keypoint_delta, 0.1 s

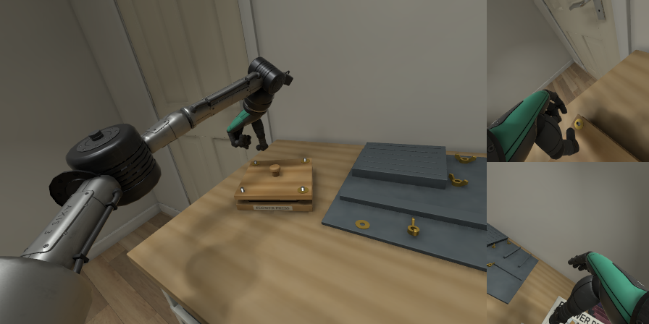R 458 -7 -60, 26 90 34, 55 -43 72, 96, tips 15 -12 123, 21 106 124, 4 106 125, -13 107 122, -28 104 102. L -21 242 581, 3 100 0, 74 -3 -67, 18, tips 17 -24 107, 17 -70 108, 6 -44 74, -10 -40 66, -21 -39 59. Base. Head 39 11. Camera 331, -8 42 90, 98 20 0

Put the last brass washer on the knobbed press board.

R500500500t500500500 L519495472500501492501501505t500501500i500498500m500500500r500500500l500500500 B500500500 E500500
